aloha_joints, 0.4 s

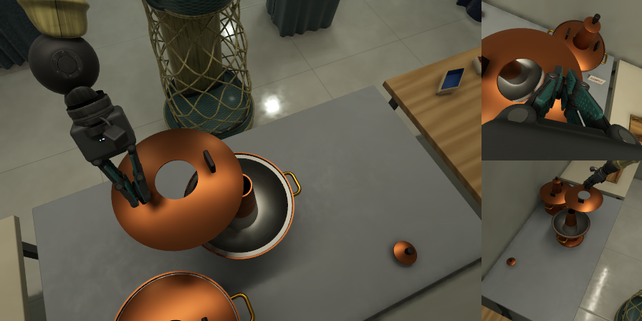R joints 150 3 -18 107 -111 19 -80, 830 -396 375, 60 3 -80, 5 -100 0, 10. Torso joints 684. Base. Camera 1075 -312 882, -39 20 -90, 42 91 2
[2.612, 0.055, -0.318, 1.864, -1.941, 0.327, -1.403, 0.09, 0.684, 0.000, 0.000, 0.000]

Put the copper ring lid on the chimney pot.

[2.581, -0.105, -0.260, 1.854, -1.865, 0.301, -1.256, 0.00, 0.684, 0.000, 0.000, 0.000]
